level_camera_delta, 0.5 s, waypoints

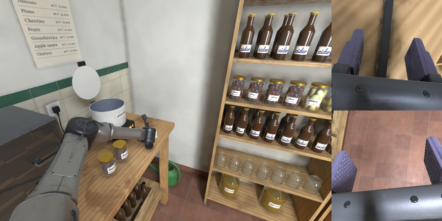R 309 365 -47, 13 59 79, 99 -3 -15, 94. L -108 561 793, -12 54 83, 99 0 14, 58. Base. Head 70 27. Camera 607, 0 45 89, 100 0 0

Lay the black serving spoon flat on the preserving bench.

R500500500 L506423462500500500536 B500500500
